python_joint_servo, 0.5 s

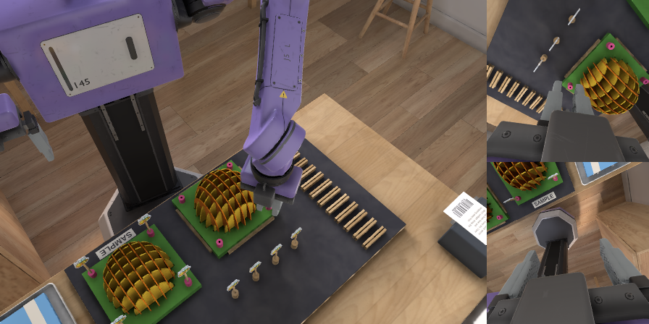R joints 153 59 60 127 91 116 -157, 340 -199 302, 0 0 -100, 0 -100 0, 94. L joints 140 18 29 91 -16 -75 6, 536 178 169, -2 2 -100, -74 -67 0, 20. Torso joints 763. Base. Camera 847 -24 847, -51 24 -82, 44 90 -1
right.servo_j([2.677, 1.024, 1.056, 2.217, 1.594, 2.017, -2.739])
right.gripper.move(0.094)
left.servo_j([2.436, 0.309, 0.504, 1.596, -0.272, -1.301, 0.097])
left.gripper.move(0.020)
torso.move(0.763)
base.move(0.000, 0.000, 0.000)

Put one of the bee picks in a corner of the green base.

right.servo_j([2.677, 1.024, 1.056, 2.216, 1.594, 2.018, -2.740])
left.servo_j([2.304, 0.387, 0.564, 1.445, -0.369, -1.393, -0.311])
